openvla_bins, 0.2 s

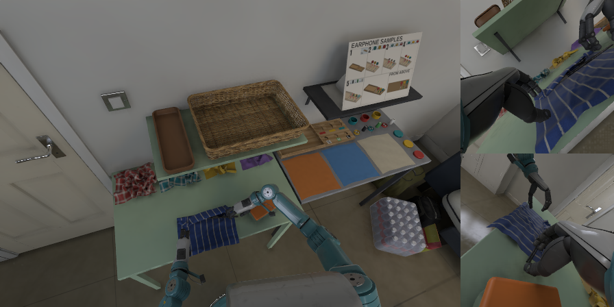R 29 300 1104, -28 61 75, -93 3 -37, 44, tips 15 17 124, 21 76 125, 4 76 125. L -189 384 1013, -5 4 100, 9 100 -3, 43, tips 15 -17 124, 21 -76 125, 4 -76 125. Base. Camera 1095, 6 -58 -81

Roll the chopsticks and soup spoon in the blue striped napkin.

124 129 128 128 128 128 118 128 128 128 128 128 128 128 128 128 129 137 127 142 126 129 115 128 128 128 128 128 128 128 128 128 128 128 128
